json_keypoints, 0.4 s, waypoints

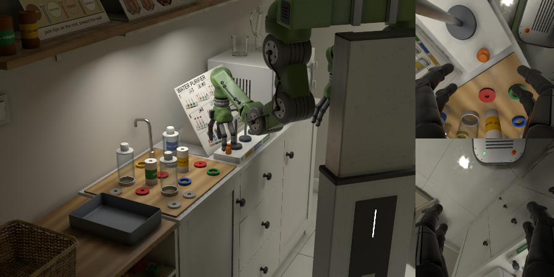R 366 -130 971, 0 0 -100, 0 100 0, 126, tips 18 -74 147, 18 74 147, -18 74 147, -18 -74 147. L 474 282 886, 0 0 -100, -99 -15 0, 98, tips 18 58 146, 18 -56 147, -18 -55 146, -18 56 146. Base. Camera -1525 891 1749, 89 -25 -38, -27 -96 -1
{"right": {"points": [366.2, -130.2, 1091.4, 366.1, -203.3, 971.4, 366.1, -57.2, 971.4], "thumb": [18.4, -73.8, 146.7], "index": [18.4, 73.6, 146.7], "middle": [-18.4, 73.6, 146.7], "ring": [-18.4, -73.6, 146.7]}, "left": {"points": [473.8, 281.8, 1006.2, 415.5, 272.8, 886.1, 532.6, 290.5, 886.3], "thumb": [18.2, 58.1, 146.4], "index": [18.4, -56.4, 146.7], "middle": [-18.4, -55.1, 146.3], "ring": [-18.4, 55.6, 146.5]}, "base": [0.0, 0.0, 0.000]}

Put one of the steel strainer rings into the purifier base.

{"left": {"points": [468.0, 294.3, 1011.2, 423.1, 287.7, 891.2, 513.2, 300.3, 891.3], "thumb": [18.2, 46.4, 146.5], "index": [18.4, -38.3, 138.9], "middle": [-18.4, -33.7, 133.0], "ring": [-18.4, 35.8, 135.4]}, "base": [0.1, 0.0, 0.000]}
